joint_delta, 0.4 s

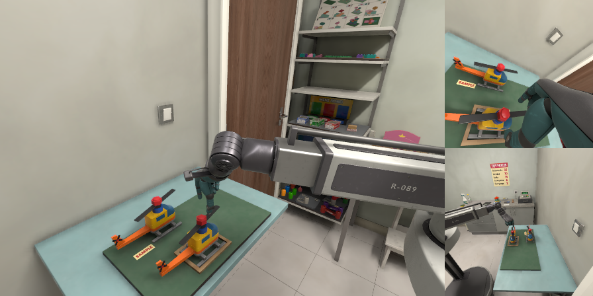R joints -20 95 66 -31 -76 61, 656 136 216, 0 1 -100, 79 -61 -1, 35, tips 15 10 122, 16 85 122, 6 36 86, -8 31 78, -18 32 69. Torso joints 710. Base. Camera 351 610 613, 43 -82 -37, -88 -47 2

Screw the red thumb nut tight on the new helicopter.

R454521468489457528501t500500500i500500500m500500500r500500500l500500501 B500500500
